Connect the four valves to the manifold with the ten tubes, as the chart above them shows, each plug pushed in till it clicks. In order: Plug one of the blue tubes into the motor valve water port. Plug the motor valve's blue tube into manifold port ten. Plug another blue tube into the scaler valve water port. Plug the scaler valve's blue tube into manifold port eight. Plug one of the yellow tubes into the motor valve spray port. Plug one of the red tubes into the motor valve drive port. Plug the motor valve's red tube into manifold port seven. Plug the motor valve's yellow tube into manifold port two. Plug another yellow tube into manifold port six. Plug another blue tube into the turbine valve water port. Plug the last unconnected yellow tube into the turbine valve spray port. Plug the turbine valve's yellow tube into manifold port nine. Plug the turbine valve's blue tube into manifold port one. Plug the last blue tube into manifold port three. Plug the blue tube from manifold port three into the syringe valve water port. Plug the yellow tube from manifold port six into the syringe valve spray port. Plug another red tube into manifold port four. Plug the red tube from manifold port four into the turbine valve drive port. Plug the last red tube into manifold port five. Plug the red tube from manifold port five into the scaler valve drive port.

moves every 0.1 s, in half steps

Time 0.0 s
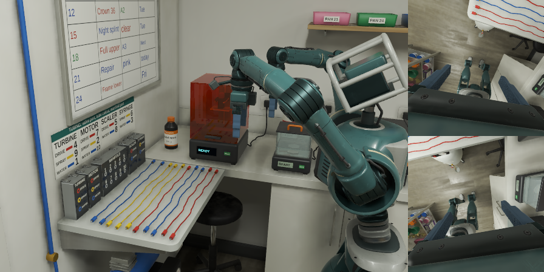C519 R567601622500600499526501597110e634557655 L529594545500600499525501597110e556553476

hold
R500494500 L500494500
R500480500e500482500 L500480500e500482500
R500464500e500464500 L500464500e500464500
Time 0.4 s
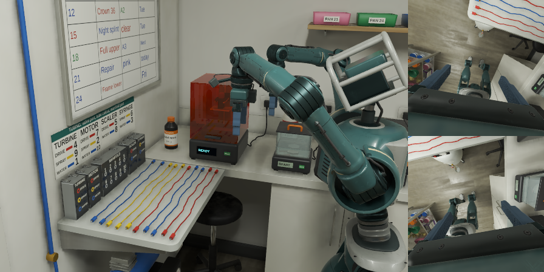C519 R567598622500600499526501597110e634556655 L529590545500600499525501597110e557551476

R500452500e500454500 L500452500e500454500
R500450500e501454498 L500450500e502454501
R500452500e501456498 L500452500e502456501
R500464500e500460500 L500464500e498460499
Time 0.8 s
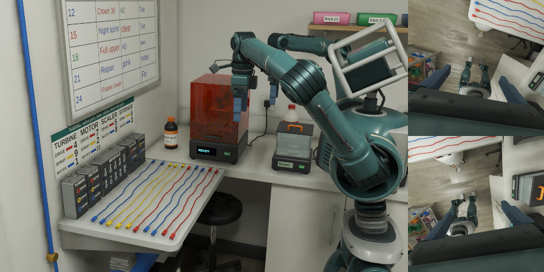C519 R567589622500600499526501597110e634546654 L529581545500600500525501597110e557542476

R500480500e500472504 L500480500e498470496
R500496500 L500496500
hold
hold
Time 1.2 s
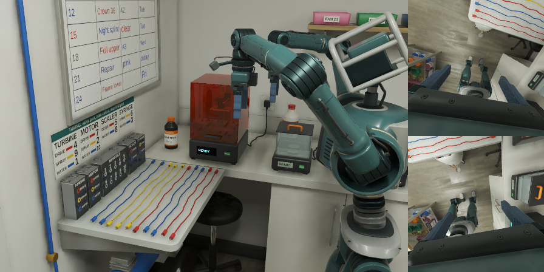C519 R567586622500600499526501597110e634542655 L529579545500600499525501597110e556538476

hold
hold
B502499495
B508497482
B515493466
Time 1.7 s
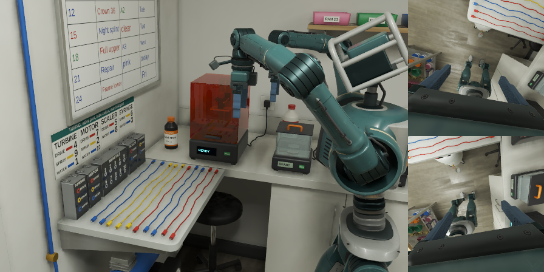C519 R568586623500600499526500596110e635542656 L529579546500600500526500597110e554538478

B521490452
B526487440
B529485432
B530484429
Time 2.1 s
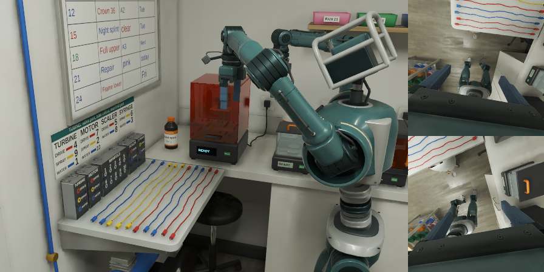C519 R574586641500600499543501590110e646542662 L522579573500600500543501590110e536538500

B530485430
B528486434
B525488443
B519491455
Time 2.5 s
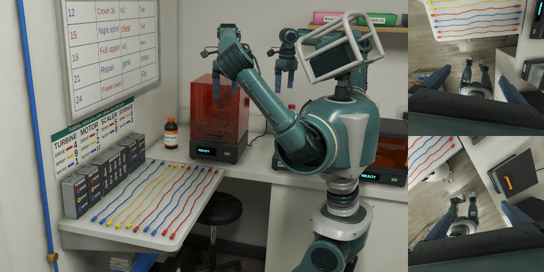C519 R585586660500600499560501580110e660542666 L521579603500600499559501580110e521538529

B513494469
B506497485
B504499490
B509501482
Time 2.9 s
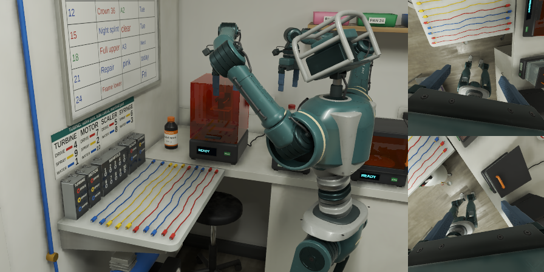C519 R590586666500600499565501576110e664542667 L522579612499600500565501576110e517538539

B517501466
B526500450
B531500438
B535500431
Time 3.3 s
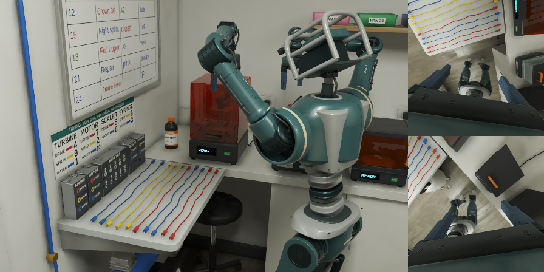C519 R596586674500600499574501567110e670542665 L522579630499600500574501567110e507538558

B536499428
B535499429
B532499435
B528500443
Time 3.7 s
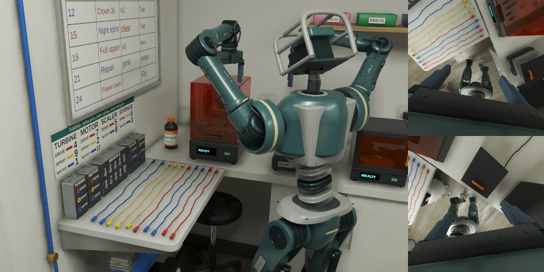C519 R607586684500600499585501552110e679542661 L526579655499600500585501552110e497538590

B522500456
B514500471
B506500487
hold
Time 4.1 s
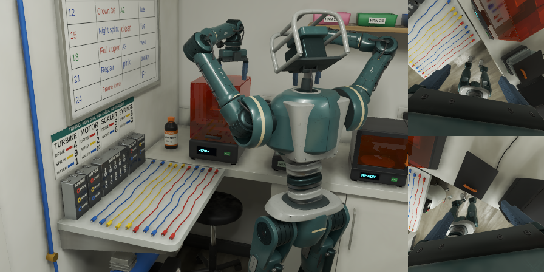C519 R615586690500600499591501542110e683542659 L531579670499600500591501542110e495538605

hold
hold
hold
hold
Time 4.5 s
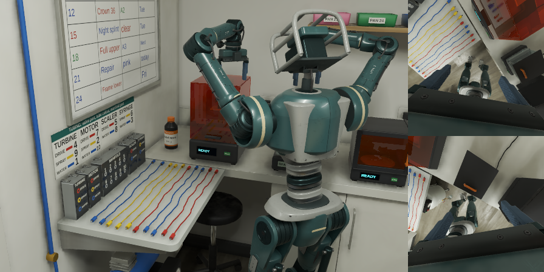C519 R615586689500600499591501542110e683542659 L531579670499600500591501542110e495538605

hold
hold
hold
L503502502500498496500
L510506503501494491500
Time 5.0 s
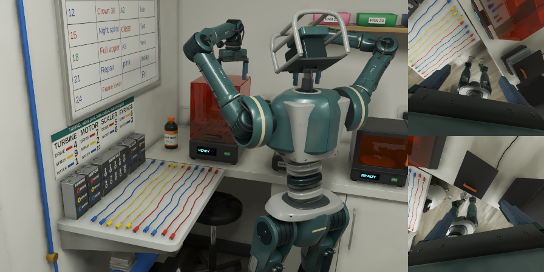C519 R615586690500600499591501542110e683542659 L531579670500600500590500543110e495538605

L516510505500488484500
L522512506501484475500
L528512508502478466500
L534510509499472460500
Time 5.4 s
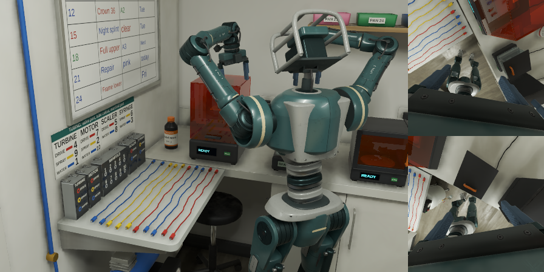C519 R615586690500600499591501542110e683542659 L536581671517598502584484553110e491541605

L539506509494464452500e456540499
L541500513492458444500
L538490514486452438500
L535478516479446431500e449554488
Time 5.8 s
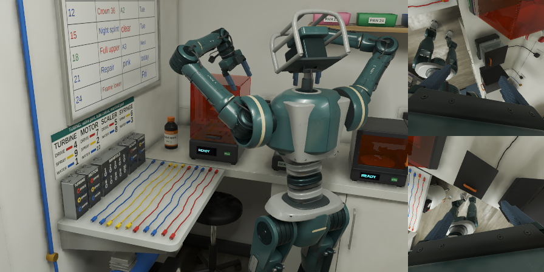C519 R615586690500600499591501542110e683542659 L544581674553585507553461575110e482550604

L527466521471442424500e447562484
L512456526464440420500e448566478
L493446531454436414500e449568472
L471440536444436408500e452570464
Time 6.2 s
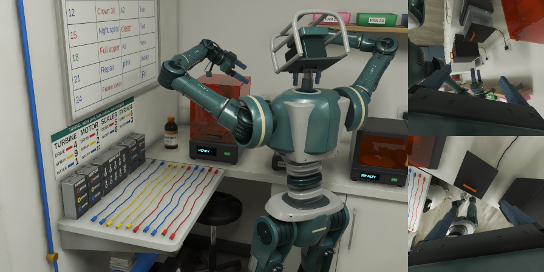C519 R615586690500600499591501542110e683542659 L547572679586547522491471595110e471563599

L445440541437436403500e454574456
L418446544431438398500e458576449
L389458545425440392500e464576441
L362476543422444385500e470574433
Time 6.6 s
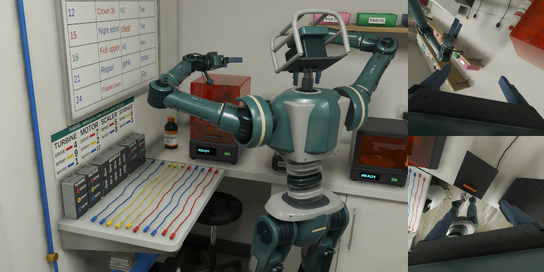C519 R615586690500600499591501542110e683542659 L531561688585498552453542578110e462578589

L343500536423448381500e478568428
L328526525424450379500e486560423
L323552510429450378500
L322576493433450375500
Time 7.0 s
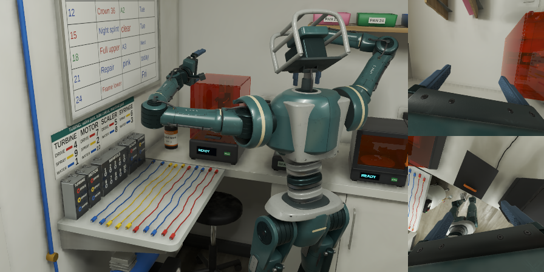C519 R615586690500600499591501542110e683542659 L495565693544477587501597524110e459591572

L327600473439450377500
L337618453444448377500
L354632433449444380500
L377636414455442389500
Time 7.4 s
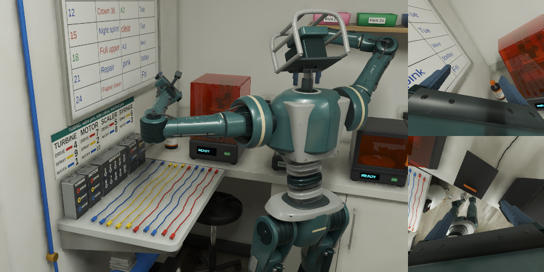C519 R615586689500600499591501542110e683542659 L465585686501496600570572502110e461597554

L395638395458436395500
L413634377462432405500
L431624363464430420500
L449608352464432436500
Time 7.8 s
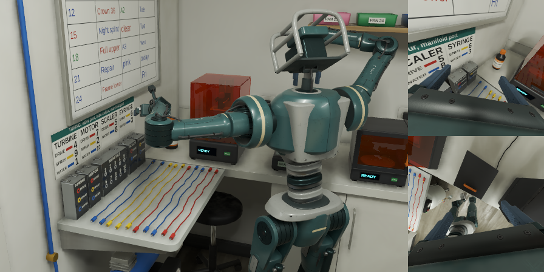C519 R615586689500600499591501542110e683542659 L443614663468537587595510531110e468593538

L465590350466434449500
L480574355469438458500e536466452
L491558364471442466500e535458458
L499544373473446472500
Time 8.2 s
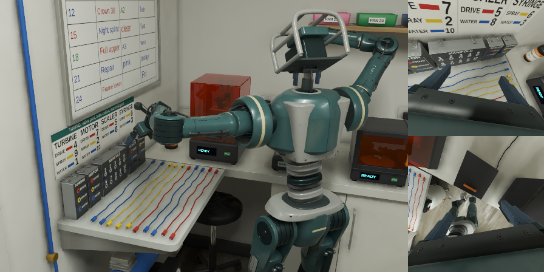C519 R615586689500600499591501542110e683542659 L437634628452572551566490575110e476586527

L505530388476452478500
L508522402480460483500e525472482
L509514419482468487500e522474483
L509508438486474492500e516480489
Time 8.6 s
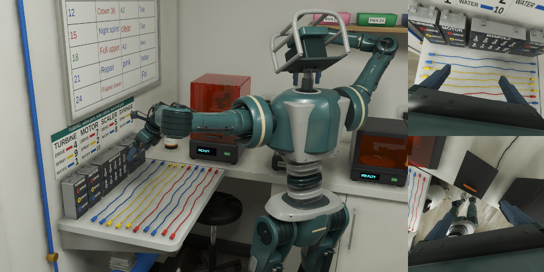C519 R615586689500600499591501542110e683542659 L438639609451583526541495591110e482580521

L508504456489480495500e509484496
L505504473493488496500
L503502488497494498500
hold
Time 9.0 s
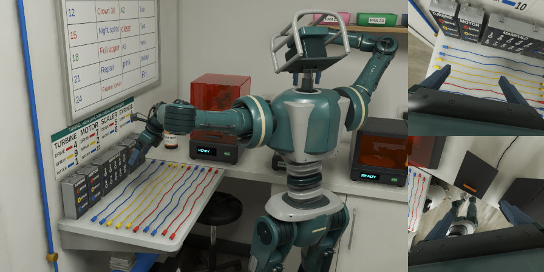C519 R615586690500600499591501542110e683542659 L439640600452587514529500596110e483578521

hold
L483520490500478500460
L468540476500456500460
L460550469500446500460
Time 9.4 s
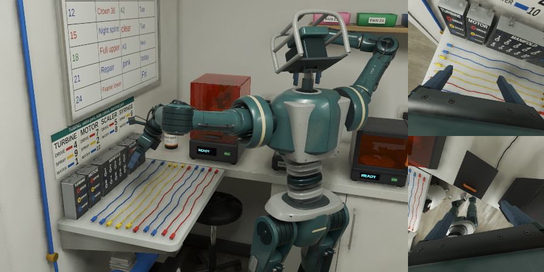C519 R615586689500600499591501542110e683542659 L436644598451587507513500599097e481579523

L461548467499444502460
L461546467501444503460
L461546467501444503460
L461544467499444502460
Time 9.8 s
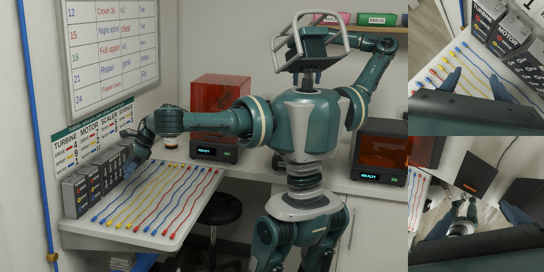C519 R615586689500600499591501542110e683542659 L428654591452587487472499596061e474583529

L461544467500444500460
L461544467500446500500
L460544469500446500500
L460544469501446503500
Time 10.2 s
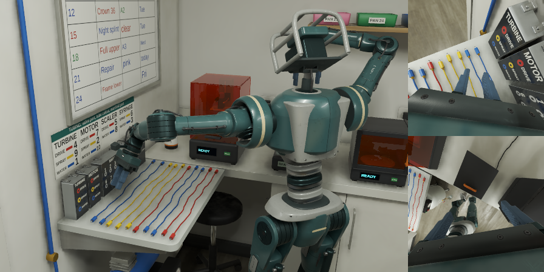C519 R615586689500600499591501542110e683542659 L420663585460587470440500580029e469590537

L459544468501446503500
L452540471499446502500
L447534475500450500500
L455534470500468500500
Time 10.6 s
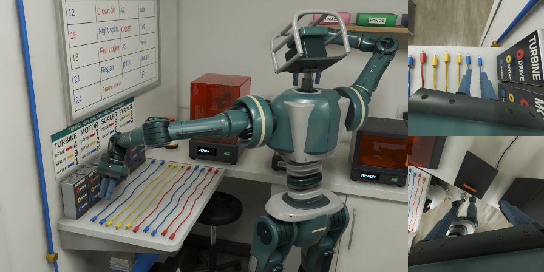C519 R615586689500600499591501542110e683542659 L409673578477587456411500546021e464598546

L466534463
L481524470
L493510484
hold
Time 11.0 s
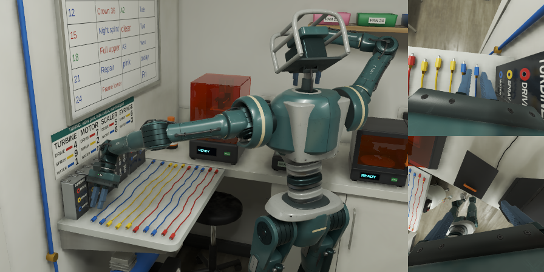C519 R615586689500600499591501542110e683542659 L404678572479587455409500542021e464600547

hold
hold
hold
L492524493502504501503
L487546487502506501500
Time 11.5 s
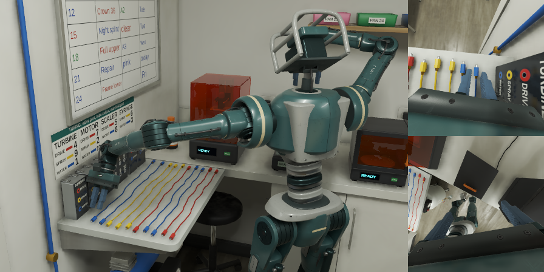C519 R615586690500600499591501542110e683542659 L404679572478587456410499543024e464600547

L490550489
L495538497500502500500
L498526499502502501500
L500514500
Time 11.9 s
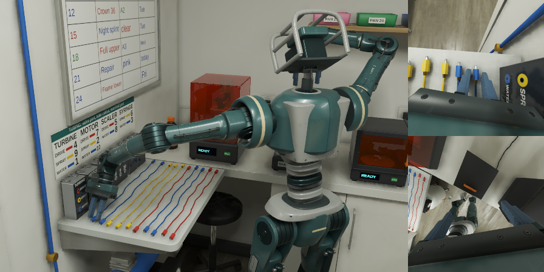C519 R615586689500600499591501542110e683542659 L402688570477587456410499544024e463603549

L501506498
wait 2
L500502500
L500500500500500500476
hold
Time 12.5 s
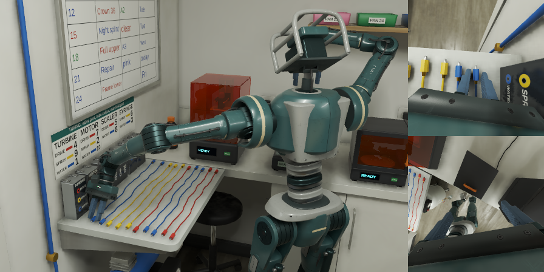C519 R615586690500600499591501542110e683542659 L402689570477587457411498545024e463603549

hold
hold
L500496500
L500476500498506499500
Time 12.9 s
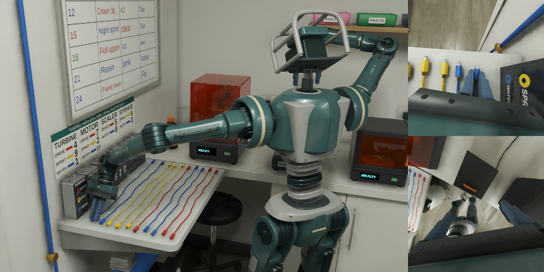C519 R615586690500600499591501542110e683542659 L402689570476587457411498545012e463603549

L502454501500514500500
L507448504500528500500
L512454507500544500500
L514460511498550499500
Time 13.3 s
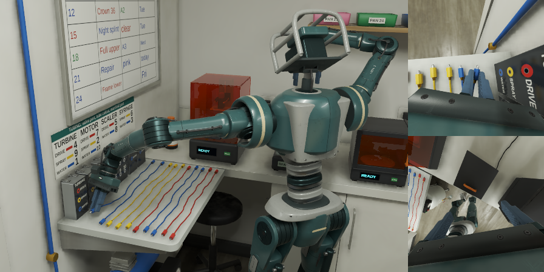C519 R615586689500600499591501542110e683542659 L404679571468587462422498562012e466595542

L518462513498552499500
L518466520501552498500e524464461
L518472525501552498500e523470465
L514482534500552500500e516480477
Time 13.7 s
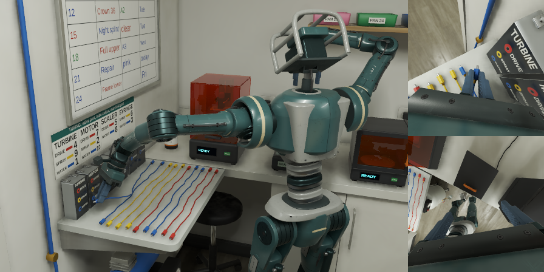C519 R615586689500600499591501542110e683543659 L407671575456587477451498587012e470587534

L511494539500552500500
L506506544500552500500
L505512543500552500500
L504514544500552500500
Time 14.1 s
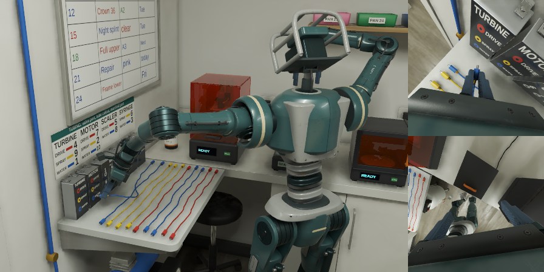C519 R615586689500600499591501542110e683542659 L409671583450586492482499598012e472585533

L503516542500552500500
L501522538501552498500
L496528533501548498500
L488536523500530500500
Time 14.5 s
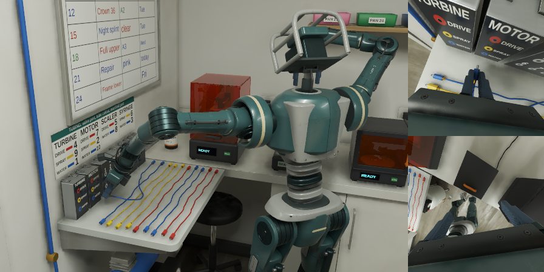C519 R615586689500600499591501542110e683542659 L409676592451586514525499597012e471585533

L480540514
L480526506500502500500
L485510502
L492500502
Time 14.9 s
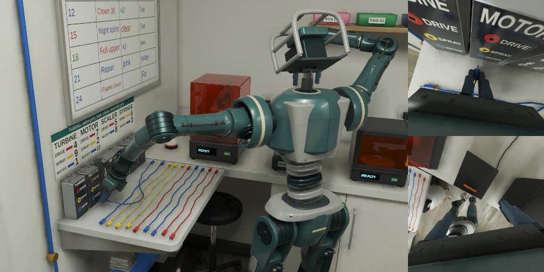C519 R615586690500600499591501542110e683542659 L406681594452586516529499596012e469589537

hold
hold
hold
L493498503
L487498506
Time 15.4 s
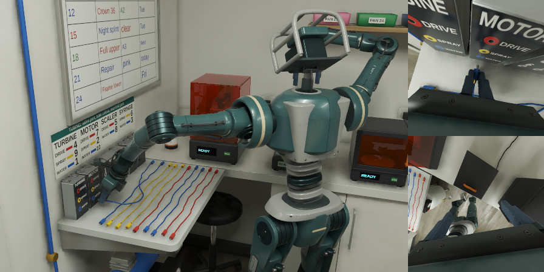C519 R615586689500600499591501542110e683542659 L405681594452586516529499596012e468590537

L484498507
L486498508
L484498507
L482500506
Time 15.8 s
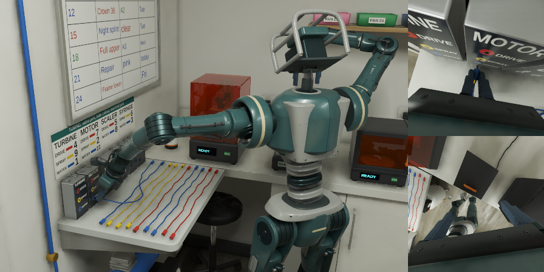C519 R615586689500600499591501542110e683542659 L401681596452586516529499596012e467591539

L481500505
L480498506
L477498507
L474500508
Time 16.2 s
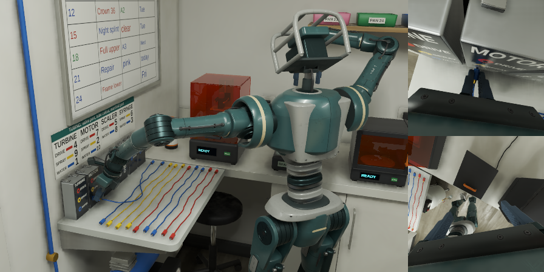C519 R615586689500600499591501542110e683542659 L399681597453587515529499596012e467593540

L474500508
L482500506501502505500
hold
hold
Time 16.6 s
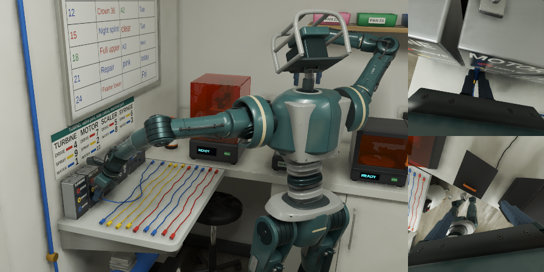C519 R615586689499600499591501542110e683542659 L398681597453587515530499595012e466594541

L493498503
L503498499502500504500
L504498500
L504498500
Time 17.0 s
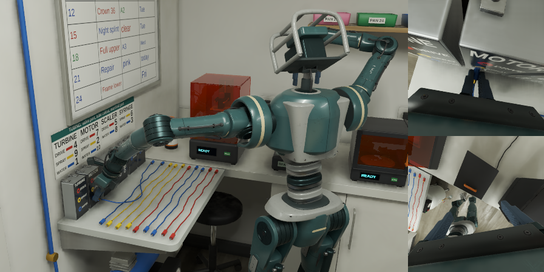C519 R614586690500600499591500542110e683542659 L398681597452586516530499595012e467593540

hold
hold
L504498500500500500510
hold
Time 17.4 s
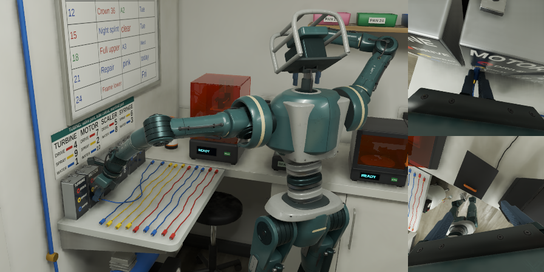C519 R614586690500600499591501542110e683542659 L399681597452586516530499595016e467593540

hold
hold
L503498499
L518478497500502500500
